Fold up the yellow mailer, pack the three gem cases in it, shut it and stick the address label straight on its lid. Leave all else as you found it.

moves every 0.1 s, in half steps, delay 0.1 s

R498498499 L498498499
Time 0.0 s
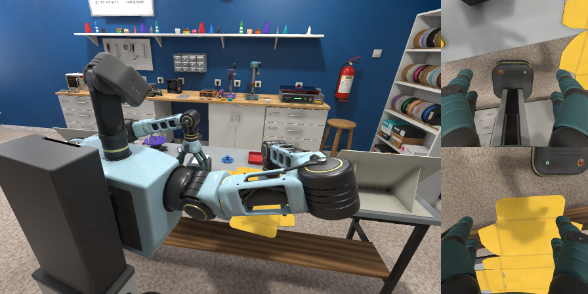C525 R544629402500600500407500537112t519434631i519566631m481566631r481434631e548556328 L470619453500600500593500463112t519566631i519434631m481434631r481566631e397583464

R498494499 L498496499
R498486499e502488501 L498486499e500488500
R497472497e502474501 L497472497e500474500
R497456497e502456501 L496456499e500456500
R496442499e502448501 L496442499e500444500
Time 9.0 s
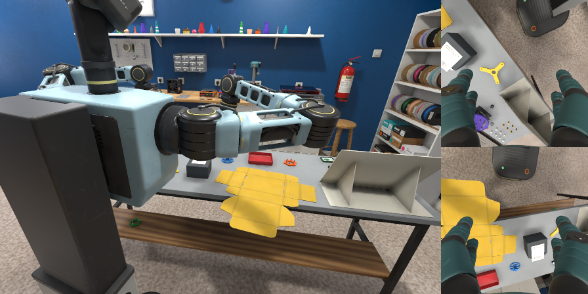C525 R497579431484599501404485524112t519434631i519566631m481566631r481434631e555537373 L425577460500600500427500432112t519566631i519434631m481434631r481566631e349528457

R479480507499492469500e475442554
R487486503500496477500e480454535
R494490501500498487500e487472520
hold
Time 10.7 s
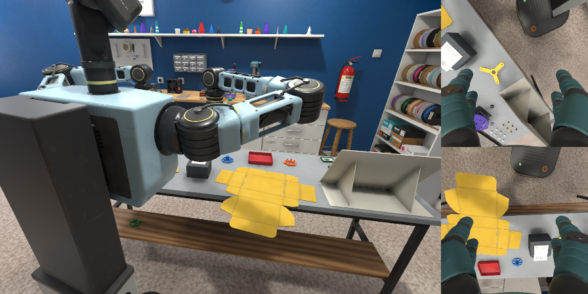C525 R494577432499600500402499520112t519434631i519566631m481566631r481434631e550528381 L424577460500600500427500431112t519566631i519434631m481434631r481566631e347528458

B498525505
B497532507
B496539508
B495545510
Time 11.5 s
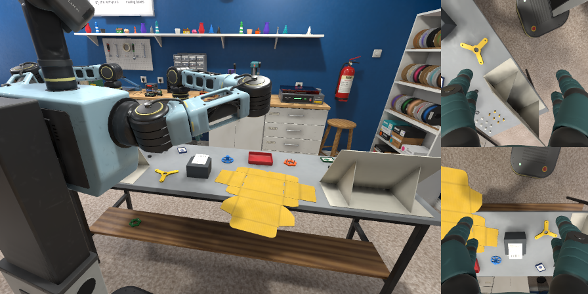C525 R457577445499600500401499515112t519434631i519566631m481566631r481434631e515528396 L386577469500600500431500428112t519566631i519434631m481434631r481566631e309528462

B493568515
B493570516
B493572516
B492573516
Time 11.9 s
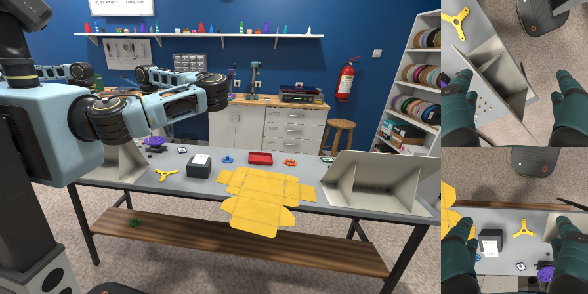C525 R425576454500600500401500511112t519434631i519566631m481566631r481434631e486528408 L353577475500600500434500425112t519566631i519434631m481434631r481566631e277528465

B492572516
B492571516
B493570515
B493567514
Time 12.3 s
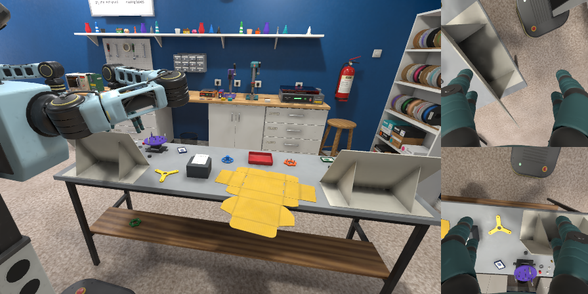C525 R392576461500600500400500506112t519434631i519566631m481566631r481434631e455528418 L319577479500600500438500422112t519566631i519434631m481434631r481566631e244528466

R501500498 B494564514
B494560514
B494555512
B495550511
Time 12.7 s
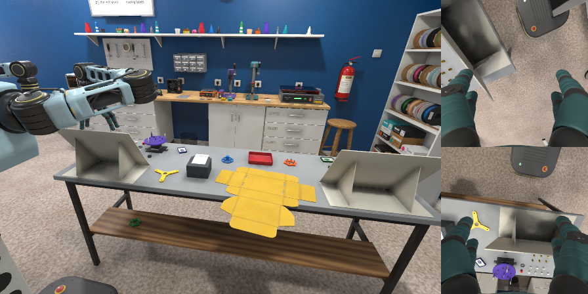C525 R364577467500600500400500503112t519434631i519566631m481566631r481434631e429528426 L290577482500600499441500420112t519566631i519434631m481434631r481566631e216528465

B496544510
B496538508
B497530506
B498523505
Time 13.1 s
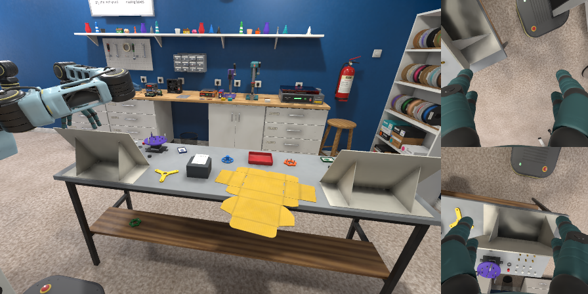C525 R346576470500600500400500500112t519434631i519566631m481566631r481434631e412528430 L272577483500600500442500418112t519566631i519434631m481434631r481566631e199528465

B499516504
B499509502
hold
hold
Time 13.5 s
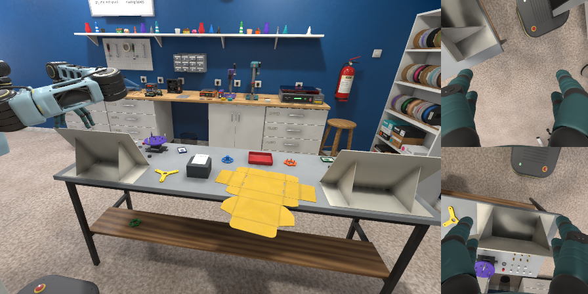C525 R341577470500600500400500500112t519434631i519566631m481566631r481434631e407528431 L267577483500600500443500418112t519566631i519434631m481434631r481566631e194528464

hold
B500502499
B500505496
B500511491
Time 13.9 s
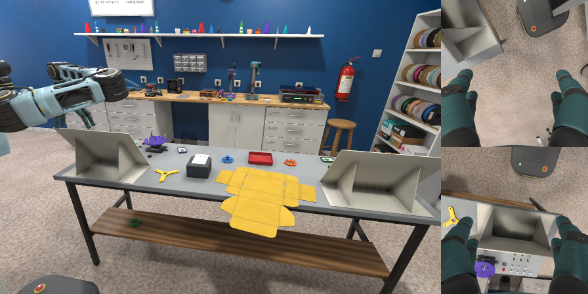C525 R342577470500600500400500500112t519434631i519566631m481566631r481434631e407528431 L268577483500600500443500418112t519566631i519434631m481434631r481566631e193528465

B500516486
B500522482
B501527478
B501532474
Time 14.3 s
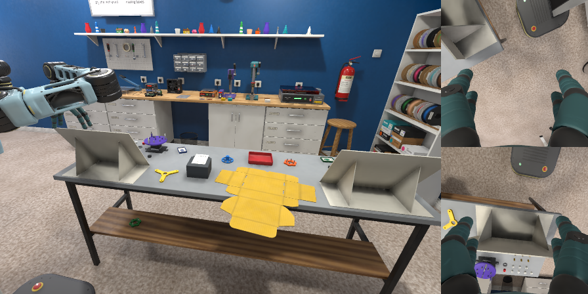C525 R337577469499600500400499505112t519434631i519566631m481566631r481434631e401528427 L264577486500600500439500421112t519566631i519434631m481434631r481566631e189528471

B501537469
B501541465
B502546461
B502550458
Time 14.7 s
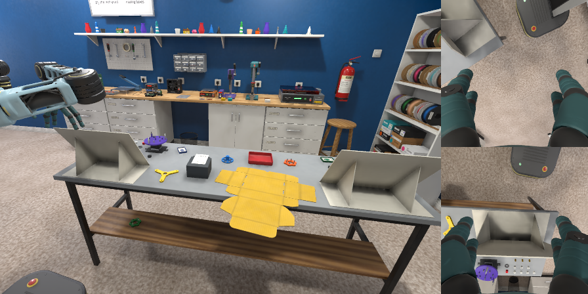C525 R329577468500600500401500514112t519434631i519566631m481566631r481434631e388528420 L258577491500600500432500427112t519566631i519434631m481434631r481566631e182528484

B502555455
B502558452
B503562449
B503564446
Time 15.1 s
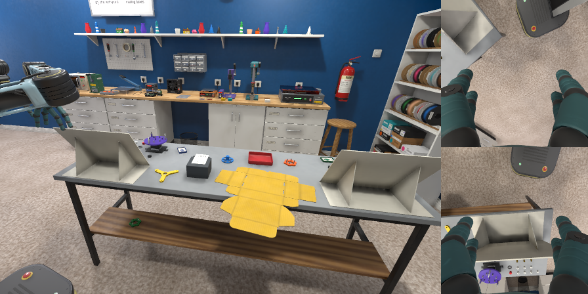C525 R317577467500600500404500528112t519434631i519566631m481566631r481434631e369528412 L250577500500600500422500437112t519566631i519434631m481434631r481566631e173528504

B504567444
B504569442
B504571440
B504572439
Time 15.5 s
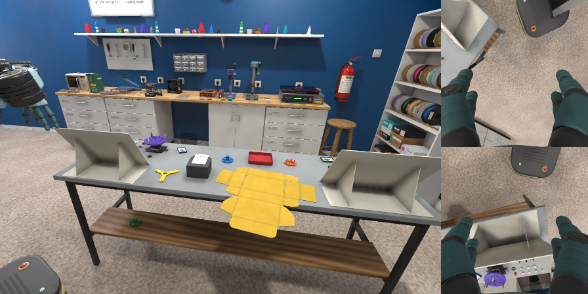C525 R303577469500600500410500543112t519434631i519566631m481566631r481434631e346528406 L242577513500600500413500451112t519566631i519434631m481434631r481566631e167528528

B504574438
B504575438
B504575438
B504574438
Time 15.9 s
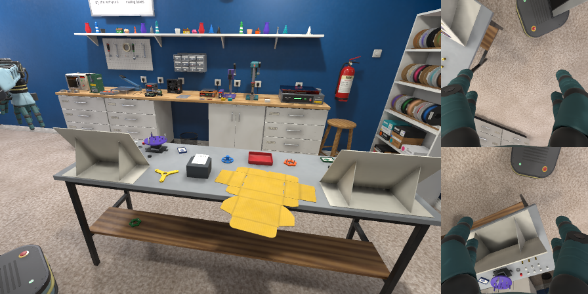C525 R288576474500600500419500558112t519434631i519566631m481566631r481434631e319528404 L236577527500600500406500467112t519566631i519434631m481434631r481566631e165528556

B504574438
B504573439
B504572440
B504570441
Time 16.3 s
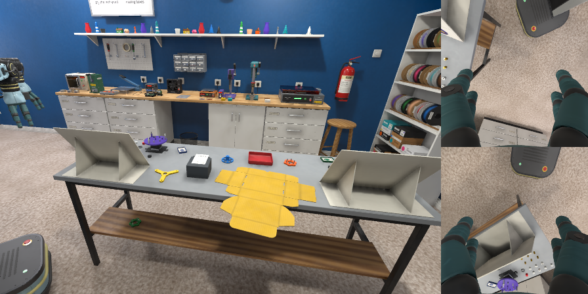C525 R275577480500600500430500571112t519434631i519566631m481566631r481434631e293528406 L232577542500600500401500483112t519566631i519434631m481434631r481566631e168528583

B504567443
B503565446
B503562448
B503559450
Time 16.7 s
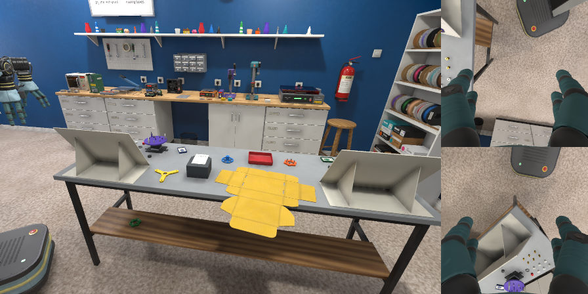C525 R264577489500600500442500581112t519434631i519566631m481566631r481434631e270528412 L232577556500600500400500499112t519566631i519434631m481434631r481566631e174528606

B503555454
B502552457
B501547461
B501543464
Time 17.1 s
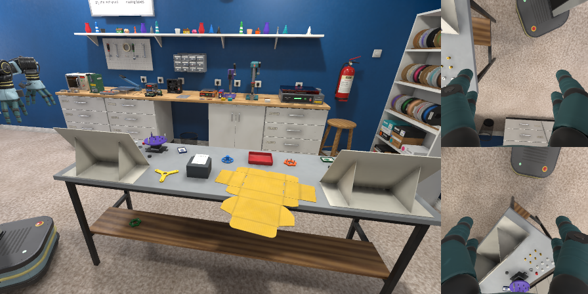C525 R256577496500600500453500588112t519434631i519566631m481566631r481434631e253528420 L233577568500600500401500512112t519566631i519434631m481434631r481566631e182528624

B501538468
B501533472
B501528477
B501523481
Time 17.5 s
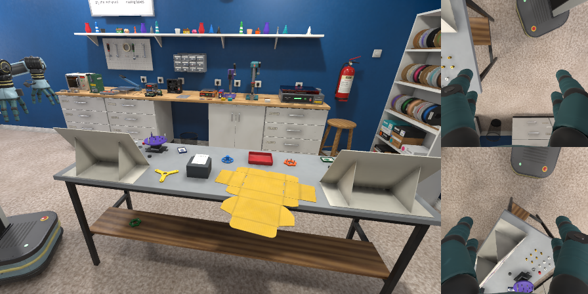C525 R252576502500600500460500592112t519434631i519566631m481566631r481434631e242528426 L234577575500600500402500520112t519566631i519434631m481434631r481566631e188528635

B500518485
B500512490
B500507494
hold
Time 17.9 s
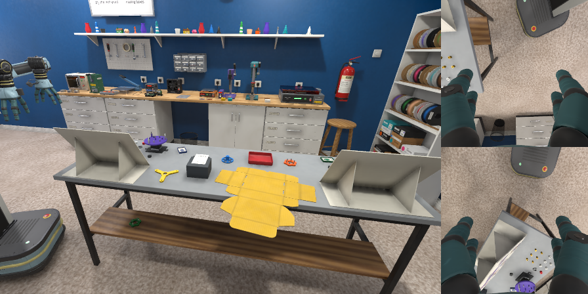C525 R250576504500600500463500593112t519434631i519566631m481566631r481434631e238528428 L235577578500600500403500523112t519566631i519434631m481434631r481566631e191528639

B500504496
B500509492
B500516487
B500521483
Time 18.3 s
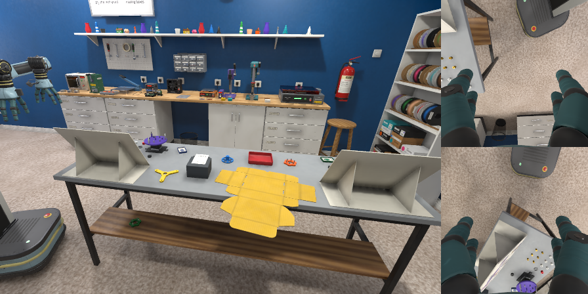C525 R249577504500600501465499594112t519434631i519566631m481566631r481434631e236528430 L236577578500600500403499525112t519566631i519434631m481434631r481566631e193528642

B500526479
B501531475
B501537471
B501541467
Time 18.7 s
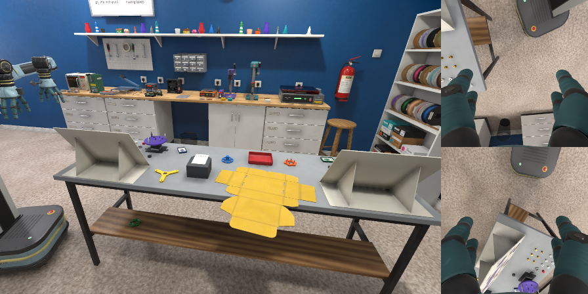C525 R246577510500600500471500596112t519434631i519566631m481566631r481434631e227528436 L237577585500600500405500531112t519566631i519434631m481434631r481566631e199528651

B501545463
B502549460
B502554456
B503558453
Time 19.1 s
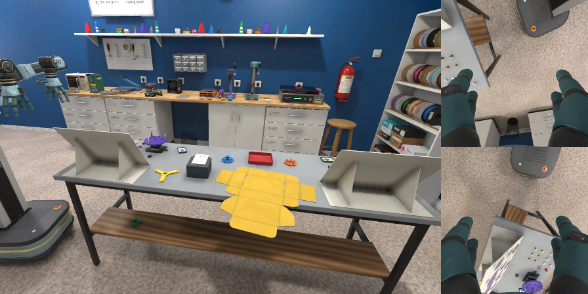C525 R241577519500600500482500598112t519434631i519566631m481566631r481434631e215528448 L241577594500600500409500542112t519566631i519434631m481434631r481566631e210528664

B503561450
B503564448
B503566446
B504568444
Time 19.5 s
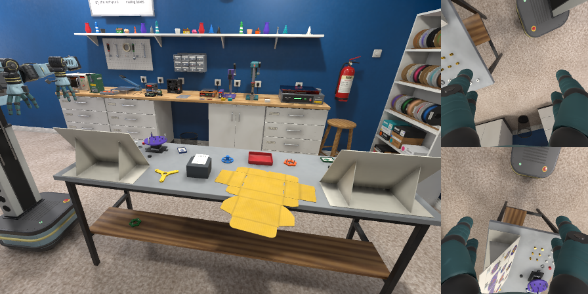C525 R237577532500600500497500600112t519434631i519566631m481566631r481434631e200528465 L248577606500600500416500555112t519566631i519434631m481434631r481566631e228528680

B504570443
B504573441
B504574440
B504574440
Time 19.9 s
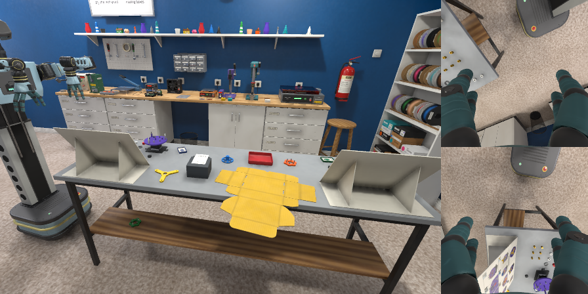C525 R235577547500600500514500599112t519434631i519566631m481566631r481434631e187528487 L258577618500600500427500568112t519566631i519434631m481434631r481566631e250528694

B504574440
B504575439
B504574439
B504573440
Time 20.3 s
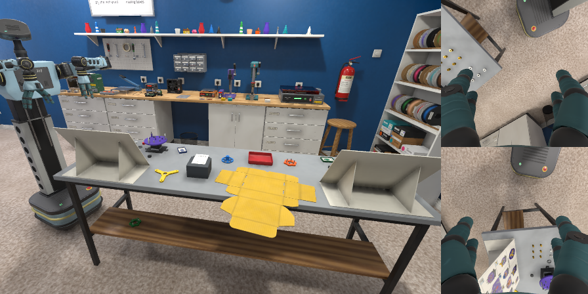C525 R235577563500600500530500595112t519434631i519566631m481566631r481434631e178528512 L270577629500600500439500580112t519566631i519434631m481434631r481566631e275528705

B504572441
B503571443
B503569445
B503566446
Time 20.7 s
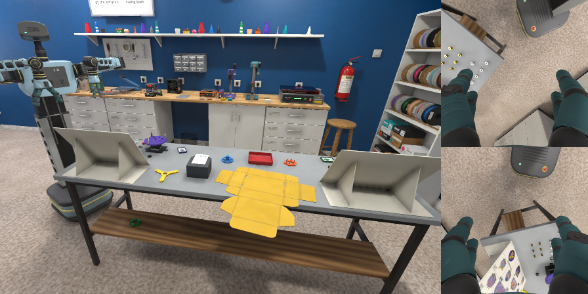C525 R237577578500600500546500589112t519434631i519566631m481566631r481434631e173528537 L283577638500600500453500588112t519566631i519434631m481434631r481566631e300528712

B503563448
B503560451
B503557454
B502553457
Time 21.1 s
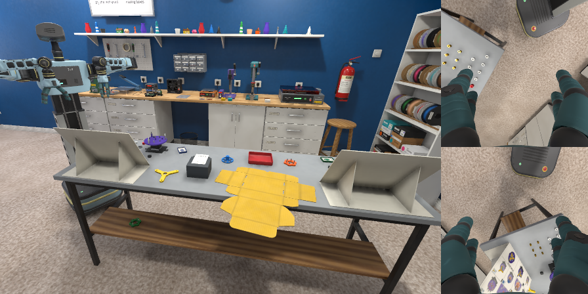C525 R241576590500600500558500582112t519434631i519566631m481566631r481434631e172528558 L295577643500600500466500594112t519566631i519434631m481434631r481566631e323528713

B502549460
B502545463
B501540467
B500535471
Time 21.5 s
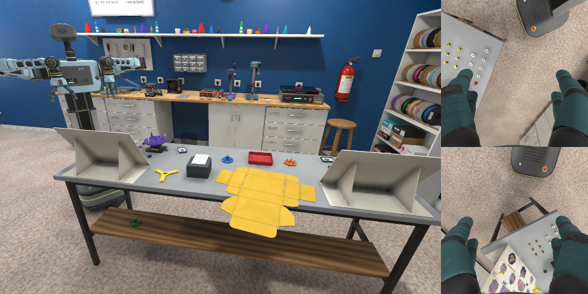C525 R246576599500600500566500575112t519434631i519566631m481566631r481434631e173528575 L305577645499600500476500597112t519566631i519434631m481434631r481566631e340528713

B501530476
B501526479
B500520484
B500515488
